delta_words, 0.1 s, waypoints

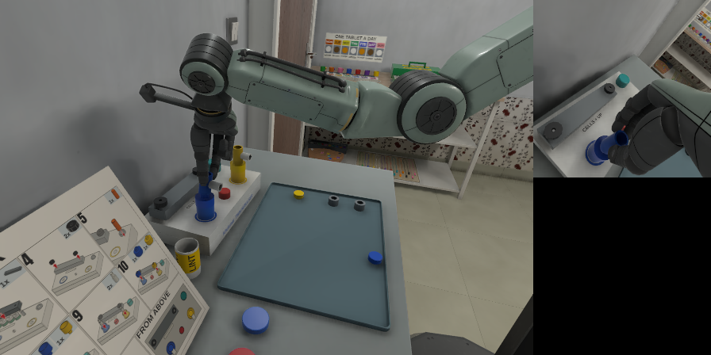R -116 329 599, -9 99 -11, 7 12 99, 19, tips 20 35 148, 31 73 149, 8 73 150, -13 51 67. Base. Camera 1291, 2 49 87, 100 -4 0

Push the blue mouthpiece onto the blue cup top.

R left 2 near 1 tipaway 0 close 15t500511497i499495499m499494498r500500500 B500500500
